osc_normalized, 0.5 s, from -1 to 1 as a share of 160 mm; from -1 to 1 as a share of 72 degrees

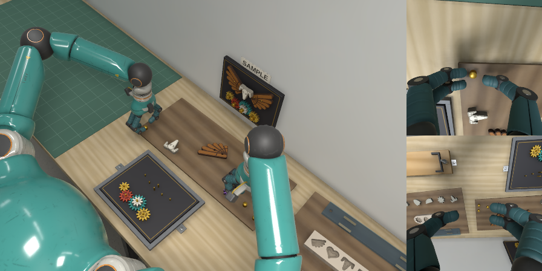R 422 -304 250, 0 -1 -100, 0 100 -1, 50, tips 0 -34 131, 12 33 132, -12 33 132. L 509 194 22, 0 -1 -100, 100 -1 0, 25, tips 0 22 130, 12 -20 131, -12 -20 131. Base. Camera 11 -517 1074, 46 41 -79, 71 -71 4

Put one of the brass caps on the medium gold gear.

[0.000, 0.000, 0.000, 0.000, 0.000, 0.000, 0.20, 0.000, 0.000, 0.000, 0.000, 0.000, 0.000, 0.000, 0.000, 0.000, -0.004, -0.001, -0.078, 0.000, 0.000, 0.000, 0.69, 0.000, -0.009, -0.006, 0.000, 0.008, -0.003, 0.000, 0.008, -0.006, 0.000, 0.000, 0.000]
